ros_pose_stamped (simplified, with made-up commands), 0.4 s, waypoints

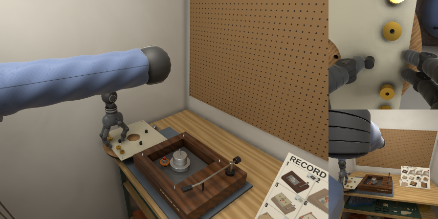R 696 -6 97, -3 1 -100, -96 27 3, 54, tips 0 -38 176, 15 39 178, -15 39 179. Base. Camera 121 -862 796, 67 58 -47, 63 -77 -5
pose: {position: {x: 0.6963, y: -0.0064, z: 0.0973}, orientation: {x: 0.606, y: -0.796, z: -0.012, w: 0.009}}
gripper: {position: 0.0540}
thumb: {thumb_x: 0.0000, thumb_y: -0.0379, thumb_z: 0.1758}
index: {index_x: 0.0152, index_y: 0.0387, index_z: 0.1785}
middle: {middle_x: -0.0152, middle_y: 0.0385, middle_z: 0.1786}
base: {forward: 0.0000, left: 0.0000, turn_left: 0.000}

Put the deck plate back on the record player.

pose: {position: {x: 0.6968, y: -0.0101, z: 0.1628}, orientation: {x: 0.605, y: -0.796, z: 0.011, w: -0.010}}
gripper: {position: 0.0393}
thumb: {thumb_x: 0.0000, thumb_y: -0.0001, thumb_z: 0.1615}
index: {index_x: 0.0152, index_y: 0.0057, index_z: 0.1681}
middle: {middle_x: -0.0152, middle_y: 0.0052, middle_z: 0.1674}
